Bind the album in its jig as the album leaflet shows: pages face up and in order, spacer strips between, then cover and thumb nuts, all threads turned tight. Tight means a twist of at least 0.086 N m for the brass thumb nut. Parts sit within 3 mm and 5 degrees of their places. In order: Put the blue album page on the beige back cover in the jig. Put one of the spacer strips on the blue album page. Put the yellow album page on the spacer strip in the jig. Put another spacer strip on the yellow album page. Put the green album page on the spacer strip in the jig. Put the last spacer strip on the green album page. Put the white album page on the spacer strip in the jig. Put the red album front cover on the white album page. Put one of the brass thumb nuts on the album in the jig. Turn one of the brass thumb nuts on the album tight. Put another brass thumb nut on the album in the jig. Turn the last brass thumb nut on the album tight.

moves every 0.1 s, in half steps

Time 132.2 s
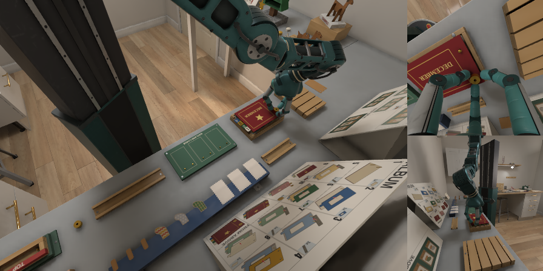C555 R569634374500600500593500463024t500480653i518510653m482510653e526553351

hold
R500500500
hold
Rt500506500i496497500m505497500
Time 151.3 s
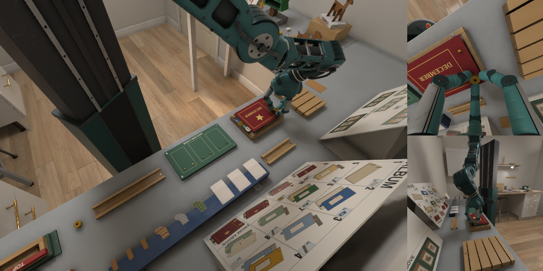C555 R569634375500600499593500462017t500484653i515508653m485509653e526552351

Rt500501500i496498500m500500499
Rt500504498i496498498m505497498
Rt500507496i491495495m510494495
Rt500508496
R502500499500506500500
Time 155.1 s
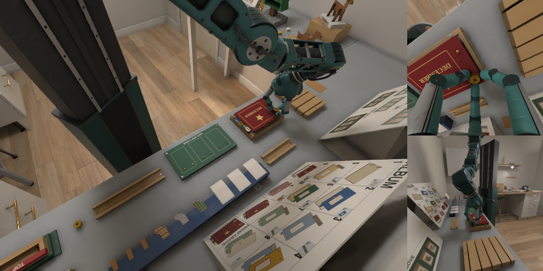C555 R569635374500600500592500461024t500480653i518510653m482510653e526553351

hold
hold
R500500500t500504500i497498500m503498500
Rt500506500i495497500m505497500
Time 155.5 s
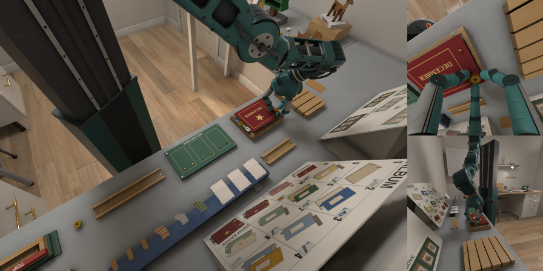C555 R569634374500600500593500463023t500480653i517510653m483510653e526552351

Rt500506500
Rt500501500i495497500m505497500
Rt500504498i497498498m504498498
Rt500508496i492496495m508495495
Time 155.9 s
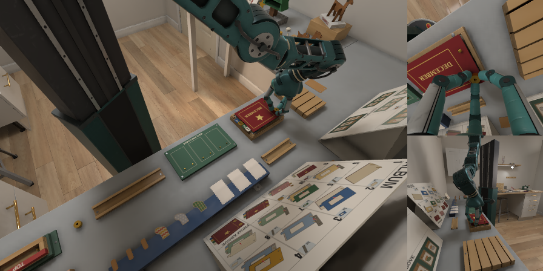C555 R569634374500600500593500462015t500484653i514508653m486508653e526552351

Rt500511494i488493492m512493492
Rt500511495i487492493m513493493
R500500500500508500500
R500500500502542499500
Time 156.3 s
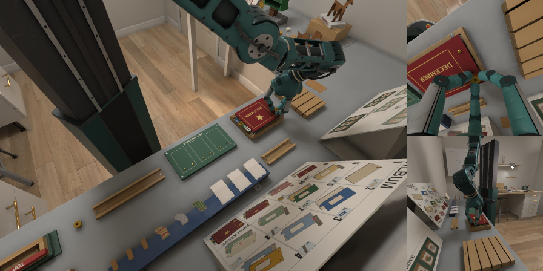C555 R569635374500600499591500458014t500485652i514508652m487508652e526552351

R502500499501580497500
R502500499499598498500
R500500500500604500500
R500500500502604499500
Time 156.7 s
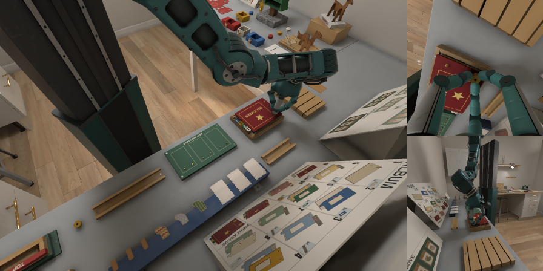C555 R569634374500600499542500409014t500485653i514508652m487508652e515563345

R500500500502604499500
R500500500500604500500
R499500498499604498500
R499500498499602498500
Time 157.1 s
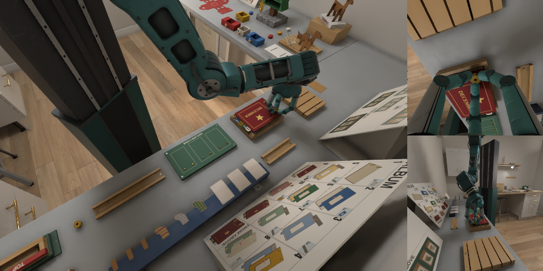C555 R569634374500600500478499402014t500485653i513508652m487508652e501571342

R499500498499602498500
R499500498500604500500
R499500498499598498500
R500500500501562497500
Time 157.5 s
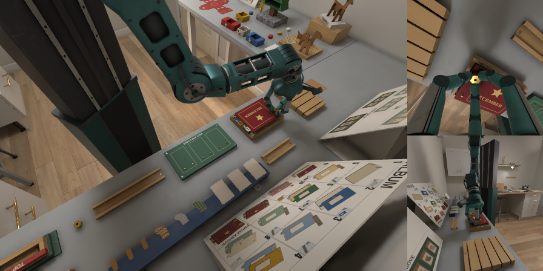C555 R569634374500600500416500446014t500485653i513508652m487508652e492575343

R500500500499524498500
R500500500500504500500
hold
hold
Rt500507497i490494495m509495495
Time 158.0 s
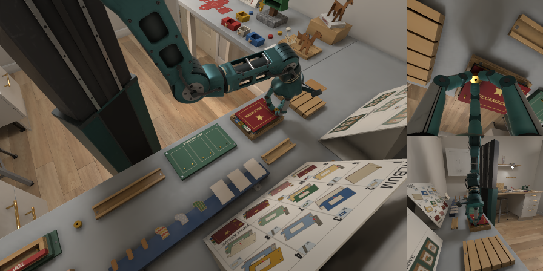C555 R569634374500600500413500450014t500485652i514508653m487508652e491575343

R500500500500492500500t500503499i497498499m503498499
R499500498498458501500t500499500i501500500m499500500
R499502498499422503500t500499500m499501500
R499502498501402502500t500498500i501501500m498501500
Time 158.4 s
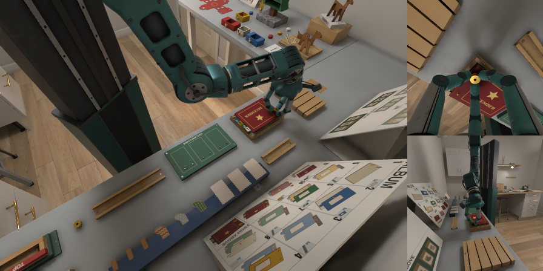C555 R569635374500600499437499422017t500483653i515509653m485509653e494574343

R502500499503396501500i502501500
R503500501502396499500t500497499i504502499m497502499
R501500502500396500500t500497499m498501500
R500500500501396502500i502501500m498501500
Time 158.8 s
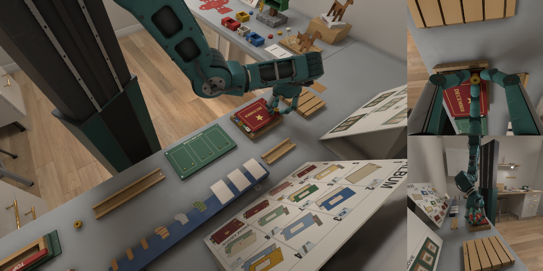C555 R569635374501600499506499400024t500480652i518510652m483510652e504570343

R500498500501396502500
R502498499501396502500
R502500499500398500500
R503498501500398500500
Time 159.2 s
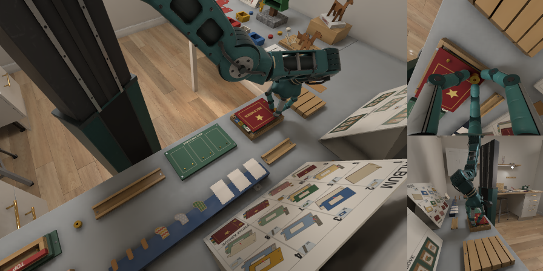C555 R569635374501600500566499425025t500479652i518511653m482510653e518561346

R499498503501404502500
R498498501499438503500i499500500
hold
R500500500500496500500
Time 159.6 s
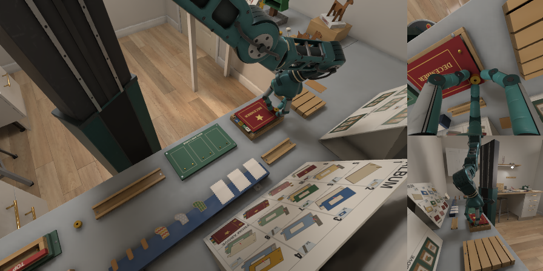C555 R569635374500600500593500462024t500479652i518510653m482510652e526552351

hold
hold
Rt500502500i497498500m502499500
Rt500504500i495497500m504498500
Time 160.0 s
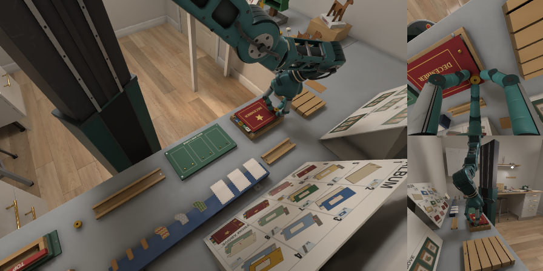C555 R569635374500600500593500462024t500479652i517510653m483510653e526552351

Rt500504500m504497500
Rt500504500i495497500m505497500
Rt500504501i499500500m501500500
Rt500501500i498499499m502499499
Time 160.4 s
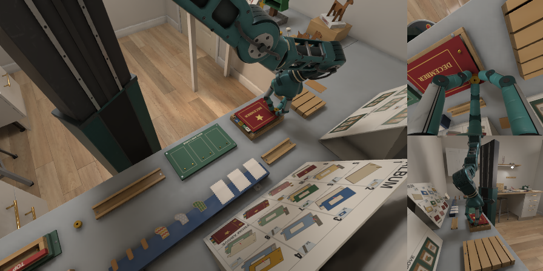C555 R569634374500600500593500462016t500484653i514508653m485509653e526552351

Rt500504498i493496496m507496496
Rt500507496i488493494m512493494
R500500500500506500500t500506497i490494495m510494495
R500500500500542500500
R499500498499580498500
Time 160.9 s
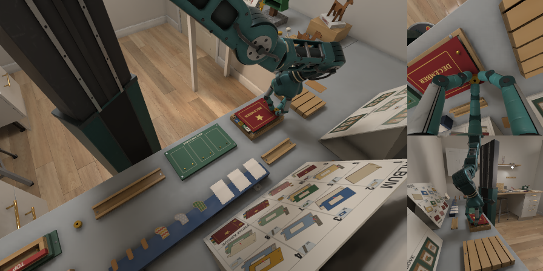C555 R569635375500600500588500452014t500484652i513507653m486508653e524554350

R499500498500600500500t500506497i490495495m511494495
R499500498500602500500t500507496i489494494m512493494
R499500498500604500500t500508496i488493493m513493493
R500500500501604497500i487493493m513493493
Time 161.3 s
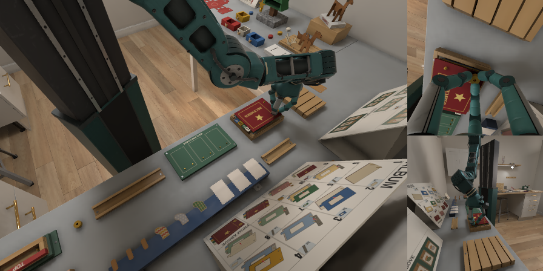C555 R569635374500600499542499409014t500484652i513507653m486508653e512565344

R498500501501604497500
R498500501499604498500
R498500501500604500500
R500500500499604498500
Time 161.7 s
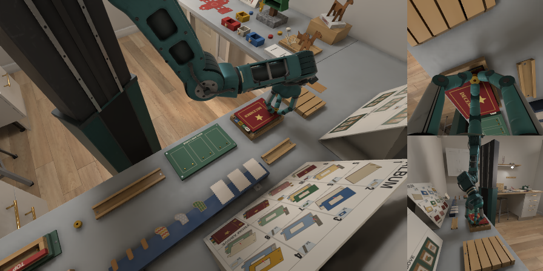C555 R569635374499600500460499408014t500485652i513507652m486508653e498573342

R500500500499602498500
R500500500499596498500
R501498502501562497500
hold
